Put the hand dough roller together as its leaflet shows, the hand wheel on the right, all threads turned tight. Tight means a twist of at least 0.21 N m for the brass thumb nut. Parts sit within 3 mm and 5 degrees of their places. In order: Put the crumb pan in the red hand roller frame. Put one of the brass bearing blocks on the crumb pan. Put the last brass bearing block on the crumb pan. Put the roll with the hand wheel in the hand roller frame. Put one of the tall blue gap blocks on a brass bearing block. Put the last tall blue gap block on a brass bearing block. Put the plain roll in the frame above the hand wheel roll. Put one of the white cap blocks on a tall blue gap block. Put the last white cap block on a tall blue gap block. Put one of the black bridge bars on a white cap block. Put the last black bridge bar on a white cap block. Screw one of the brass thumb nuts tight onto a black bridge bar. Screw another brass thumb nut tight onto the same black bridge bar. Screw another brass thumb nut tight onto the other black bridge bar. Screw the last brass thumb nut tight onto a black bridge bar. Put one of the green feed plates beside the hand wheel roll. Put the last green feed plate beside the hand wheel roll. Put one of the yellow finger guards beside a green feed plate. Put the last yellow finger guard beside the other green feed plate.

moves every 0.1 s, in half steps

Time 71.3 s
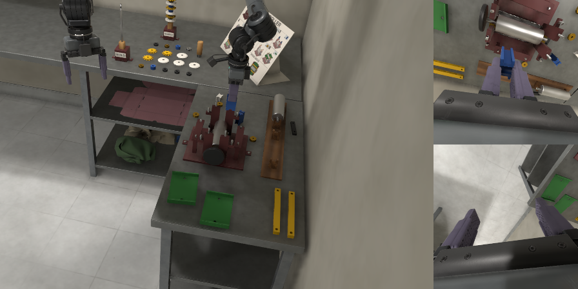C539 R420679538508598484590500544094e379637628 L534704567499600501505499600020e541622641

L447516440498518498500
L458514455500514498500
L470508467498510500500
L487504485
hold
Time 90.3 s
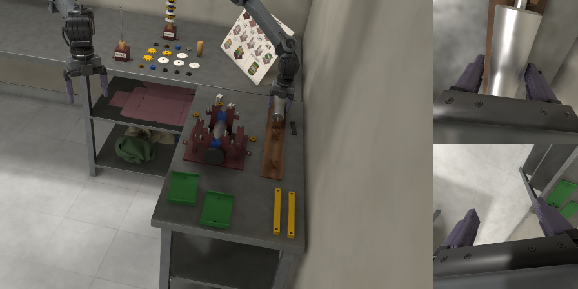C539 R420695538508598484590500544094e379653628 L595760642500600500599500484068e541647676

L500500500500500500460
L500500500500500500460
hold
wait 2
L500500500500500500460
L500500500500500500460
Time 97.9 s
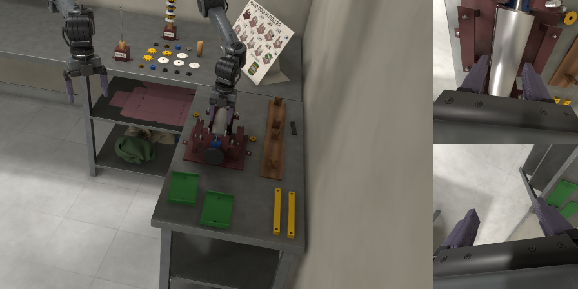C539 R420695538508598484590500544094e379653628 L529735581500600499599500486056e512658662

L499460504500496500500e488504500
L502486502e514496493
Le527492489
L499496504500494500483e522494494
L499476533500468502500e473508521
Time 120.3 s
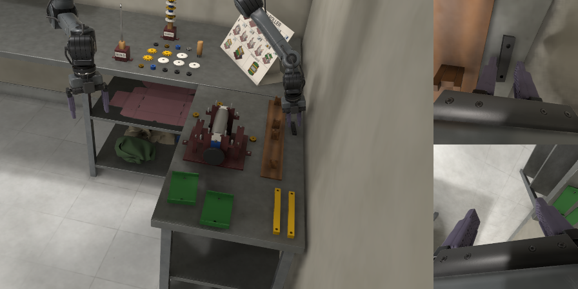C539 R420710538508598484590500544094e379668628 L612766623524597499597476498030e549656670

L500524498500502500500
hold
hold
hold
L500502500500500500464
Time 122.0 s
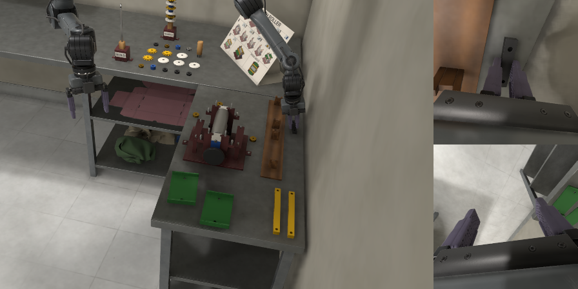C539 R420710538508598484590500544094e379668628 L612766622524597499597476497017e549656668

L493458503
L479446504
L464440507
L445448509500498500500
L430462512
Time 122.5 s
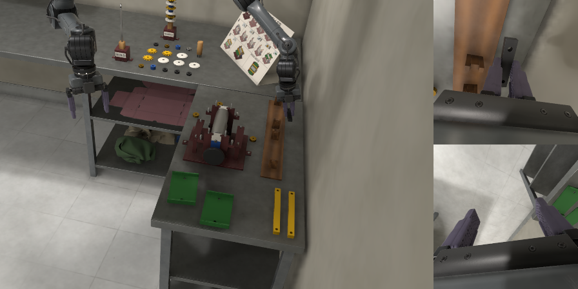C539 R420710538508598484590500544094e379668628 L602752624525597499597475498017e547656686

L422480513
L418496514500498500500
L418510512
L420524510500498502500
L427538509
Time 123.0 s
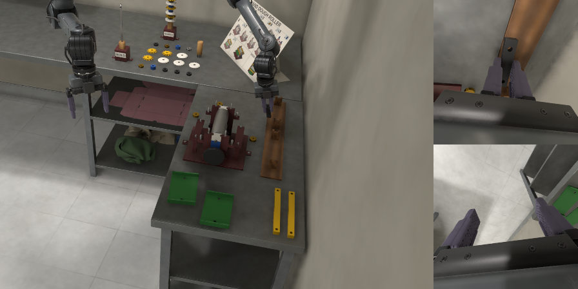C539 R420710538508598484590500544094e379668628 L580753627524597499597476499017e539659698

L435550509500498500500
L451558508
L468560506
L487548502
L496532499
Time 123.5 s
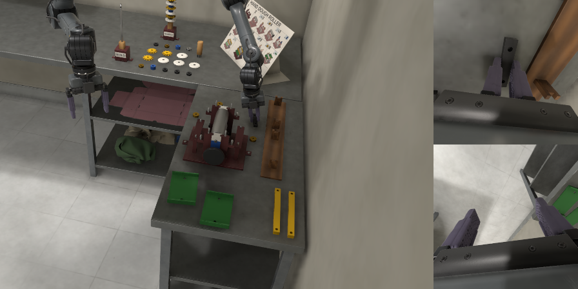C539 R420710538508598484590500544094e379668628 L570768629525597500597475500017e535661698

L500514500
hold
hold
L500500500500500500510
L500500500500500500507
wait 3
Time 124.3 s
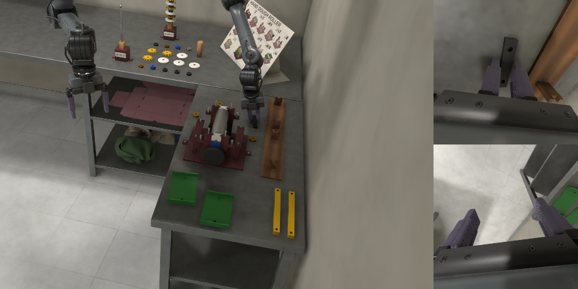C539 R420710538508598484590500544094e379668628 L570769629524597500597476500021e535662697

hold
L500492500
L500478500
L500472500501500506512
L502478500502500519500
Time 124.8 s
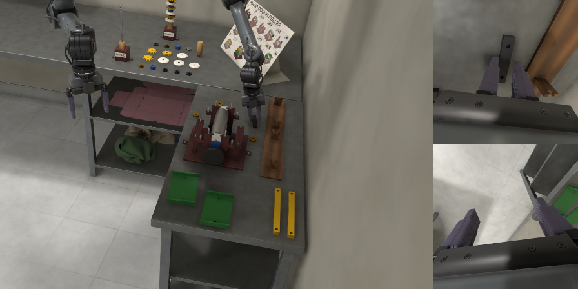C539 R420710538508598484590500544094e379668628 L570765629523597500597477500024e535661698

L500484498501500527500
L500486498500500529500
L500494500501500525500
L500504500501500516500
L498508500500500508500
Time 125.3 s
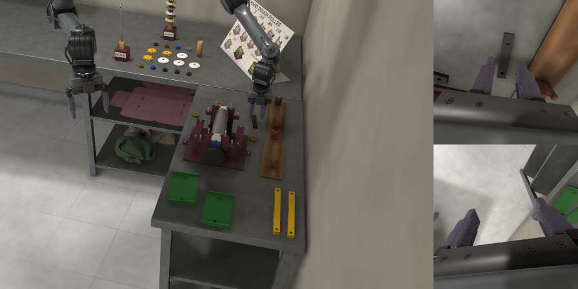C539 R420710538508598484590500544094e379668628 L570763629501600500600499500036e535663691

hold
hold
hold
hold
L500512502500498500500
L500524502
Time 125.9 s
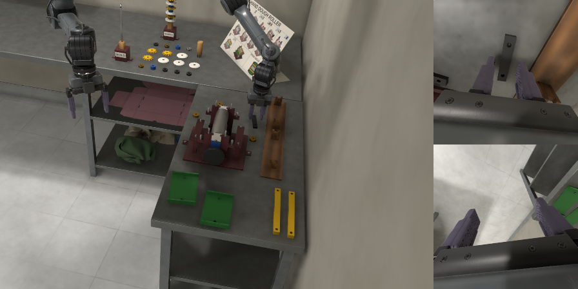C539 R420710538508598484590500544094e379668628 L570765629500600500600500501036e536663690

L500526502
L500522500
L500514500
hold
L500500500
L500500500500500500464
hold
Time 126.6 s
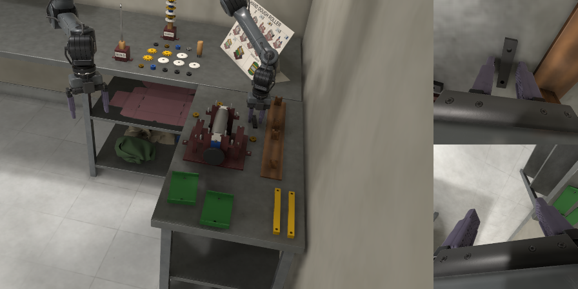C539 R420710538508598484590500544094e379668628 L570769629500600500600500501036e535664688

L500500500
hold
hold
hold
hold
hold
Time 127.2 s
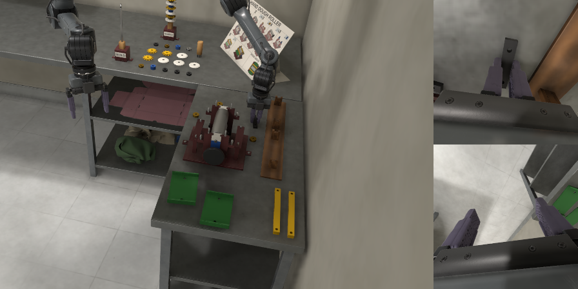C539 R420710538508598484590500544094e379668628 L570769629500600500600500501017e535664688

L501482496500498500500
L500464490500494500500
L499454465500484500500
L494452440500474500500
L490452420500468500500
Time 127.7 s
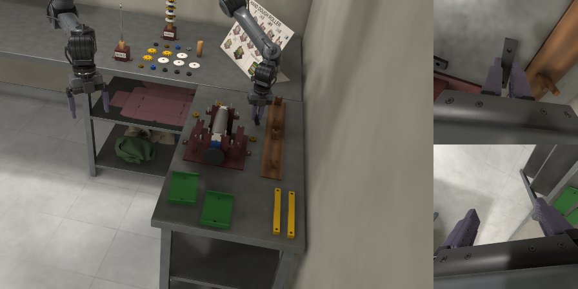C539 R420710538508598484590500544094e379668628 L570760622500600500599500513017e534665686

L488454418500466500500
L485456421500464500500
L481458425500462500500
L476458426500462500500
L472460427500464500500
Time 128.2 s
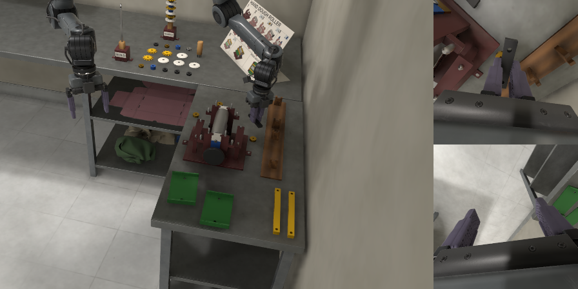C539 R420710538508598484590500544094e379668628 L565747600500600500589500546017e528669669

L469462430500464500500
L465462432500464500500
L460464437500464500500
L458464438500464500500
L455466440500464498500
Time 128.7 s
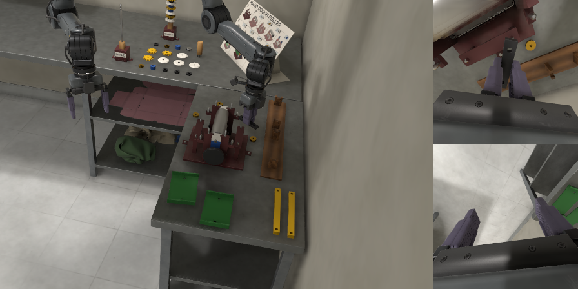C539 R420710538508598484590500544094e379668628 L555737582500600500568500574017e517670654

L451466441500464498500
L446468446500464500500
L441470447500464500500
L439472451500464500500
L436472452500464500500
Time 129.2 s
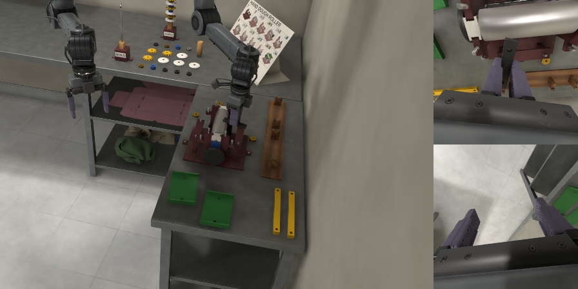C539 R420710538508598484590500544094e379668628 L540728567501600500538500593017e507670646

L435478458500466500500
L440486463500470500500
L458500475498478500500
L474510487498488500500
L489510496
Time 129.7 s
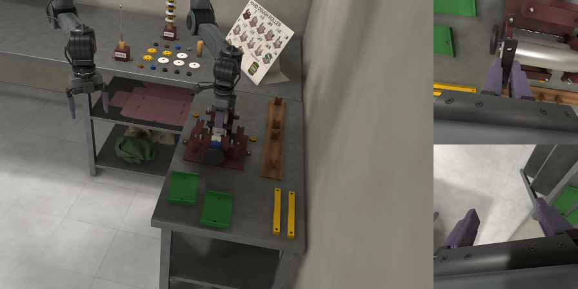C539 R420710538508598484590500544094e379668628 L526726558501600500515500599017e504669643

hold
hold
hold
hold
L500504500502498502500
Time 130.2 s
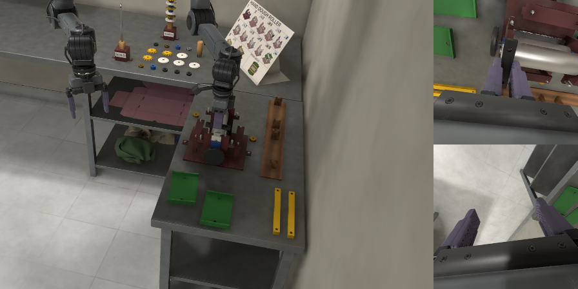C539 R420710538508598484590500544094e379668628 L526727558500600500514500599017e504669643

L502510502
L502510500500500502500
L500510500
L500512500
L500512500
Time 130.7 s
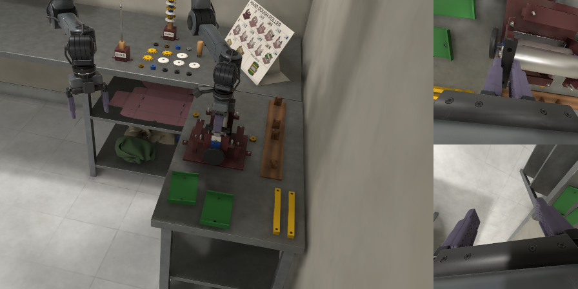C539 R420710538508598484590500544094e379668628 L526729558499600500514500599017e504669643

L500510500
L500510500
L500512502
L500512502
L500510500
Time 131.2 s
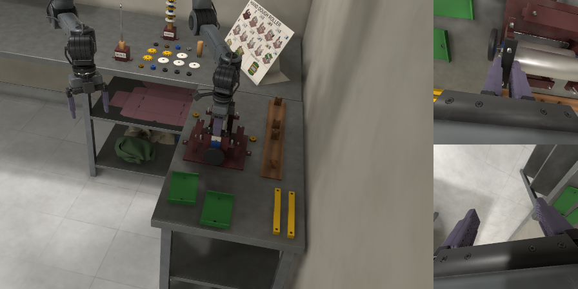C539 R420710538508598484590500544094e379668628 L526733558499600500514500599017e505669643

L500510498
L500512500
L500510500
hold
L500500500
hold
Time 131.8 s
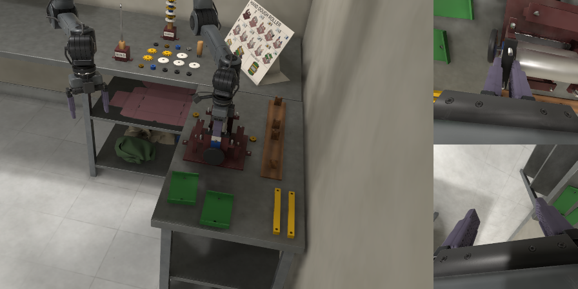C539 R420710538508598484590500544094e379668628 L526735558499600500514500599017e506669643

hold
L500500500500500500510
L500500500500500500507
hold
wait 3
L500496500
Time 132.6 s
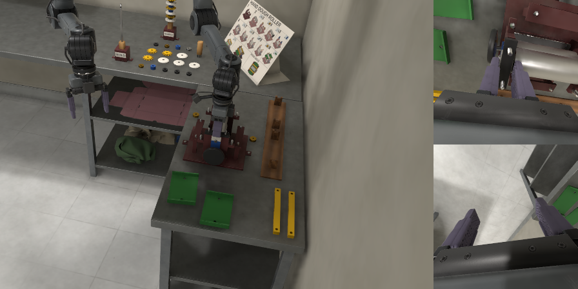C539 R420710538508598484590500544094e379668628 L526735558499600500514500599024e506669643

L500482500
L502468502500502500512
L511458508498510500500
L523456519496518501500
L533466529496526501500e484504507
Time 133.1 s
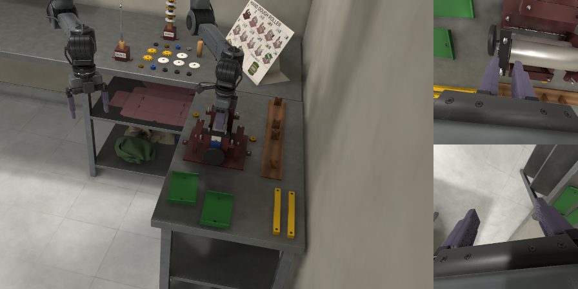C539 R420710538508598484590500544094e379668628 L528726560499600498521502598026e503670645

L536480534496528501500e489502506
L535490530496528501500
L529498526495524503500
L521502519498516502500
L512504511498510500500
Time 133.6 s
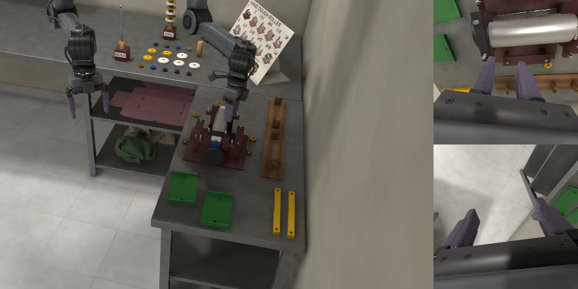C539 R420710538508598484590500544094e380668628 L536723568496600494542507591036e500671646

L507504506
hold
L500500500
hold
B501499502
B506492513
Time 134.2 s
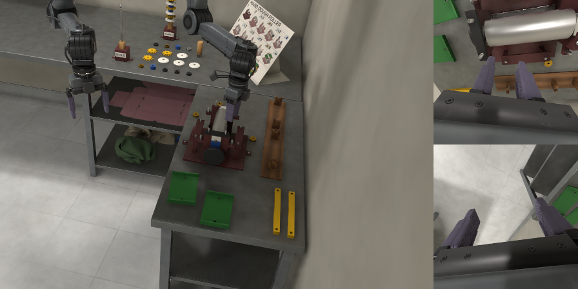C539 R420710538508598484590500544094e379668628 L538724569497600494544507589036e500671647

B515481531
B523471547
B528466556
B529465558
B526469552
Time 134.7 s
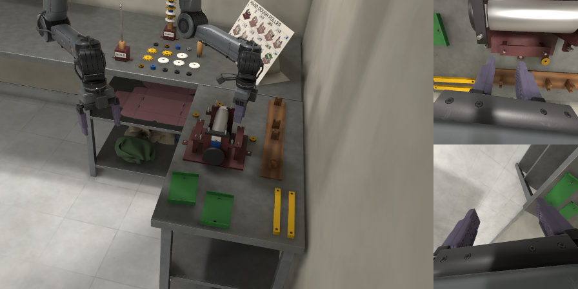C539 R433710520510598486582500557094e379668598 L544724568497600493530507595036e495671638

B519476539
B510488520
B504493511
B505487519
B511475536
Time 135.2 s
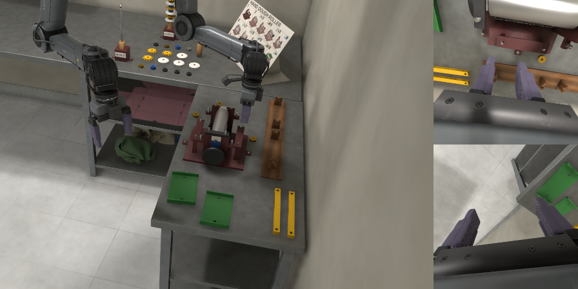C539 R445711508512599487575500567094e381668582 L550724569498600494518507598036e493671633

B517464551
B519459558
B518460557
B515467548
B510477533
